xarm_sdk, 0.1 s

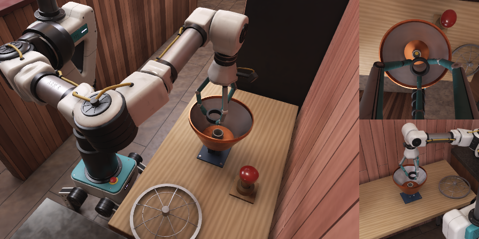R 561 -9 198, -2 0 -100, -50 -87 1, 49, tips 0 -28 198, 27 17 199, -28 17 199. Camera 665 -624 793, -25 66 -71, 94 35 0
arm.set_servo_cartesian([560.6, -9.2, 197.9, 179.4, 0.8, -30.1])
arm.set_gripper_position(237)
arm.move_thumb(0.0, -28.5, 198.1)
arm.move_index(26.6, 16.9, 199.1)
arm.move_middle(-27.8, 16.8, 199.5)

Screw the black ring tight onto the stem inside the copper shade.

arm.set_servo_cartesian([574.2, 0.8, 149.2, 180.1, 0.2, -24.4])
arm.set_gripper_position(165)
arm.move_thumb(0.0, -3.0, 190.5)
arm.move_index(-7.7, -3.6, 185.4)
arm.move_middle(7.5, -5.5, 185.5)
